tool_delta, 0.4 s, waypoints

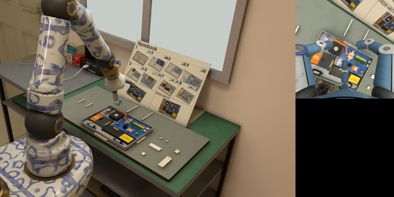R -75 667 1166, 22 86 46, 80 10 -59, 60, tips 0 -38 139, 33 19 140, -33 19 139. Base. Camera 812, 3 50 86, 100 -7 0

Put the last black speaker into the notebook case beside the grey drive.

done
